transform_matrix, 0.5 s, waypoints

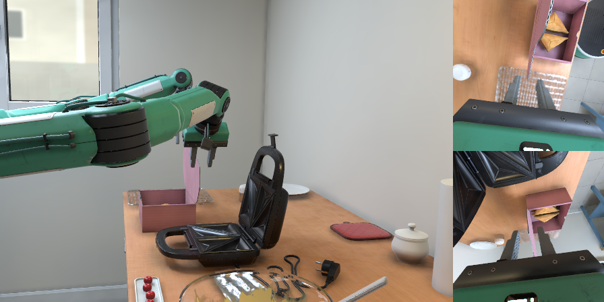R 680 136 217, -1 57 -82, -100 -2 0, 34. L 676 485 233, 0 -26 -97, -100 -2 0, 31. Base. Camera 482 -1064 418, 21 97 -14, 98 -21 2
right matrix: 0.014 -1.000 -0.010 0.680 -0.822 -0.017 0.569 0.136 -0.569 0.000 -0.822 0.217; gripper: 0.034
left matrix: 0.017 -1.000 0.002 0.676 -0.966 -0.017 -0.258 0.485 0.258 0.002 -0.966 0.233; gripper: 0.031
base: 0.000 0.000 0.000

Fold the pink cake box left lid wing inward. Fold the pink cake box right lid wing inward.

right matrix: 0.017 -1.000 -0.009 0.680 -0.821 -0.019 0.570 0.171 -0.570 -0.003 -0.821 0.166; gripper: 0.016
left matrix: 0.009 -1.000 -0.001 0.675 -0.966 -0.008 -0.259 0.474 0.259 0.003 -0.966 0.193; gripper: 0.015
